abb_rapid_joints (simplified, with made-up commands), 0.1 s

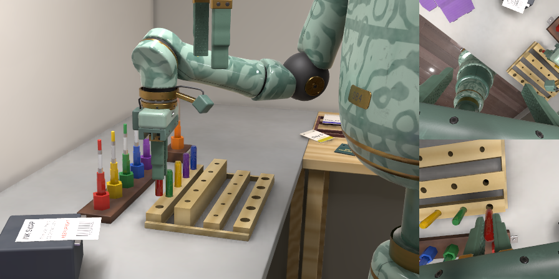R joints 10 13 -8 100 145 133 -19, 386 -268 898, 0 -1 -100, 34 94 -1, 13. L joints 85 6 -84 102 124 -119 136, 346 -42 1139, 0 0 -100, 0 -100 0, 110. Torso joints 474. Base. Camera 506 709 1238, -20 -94 -28, -98 21 2
T_ROB_R: MoveAbsJ [10.0,13.2,-7.8,99.6,144.9,133.4,-19.1], v10, fine, tool0;
T_ROB_R: g_MoveTo 13.2;
T_ROB_L: MoveAbsJ [84.6,6.0,-84.0,102.4,124.3,-119.3,136.2], v10, fine, tool0;
T_ROB_L: g_MoveTo 110.0;
Set_torso [474.2];
Set_base [0.0,0.0,0.0];

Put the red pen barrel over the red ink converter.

T_ROB_R: MoveAbsJ [14.9,19.7,-12.6,100.8,149.5,139.1,-43.9], v300, fine, tool0;
T_ROB_R: g_MoveTo 8.7;
T_ROB_L: MoveAbsJ [84.5,6.1,-84.0,102.4,124.2,-119.3,136.1], v10, fine, tool0;
Set_base [-0.1,0.0,0.0];
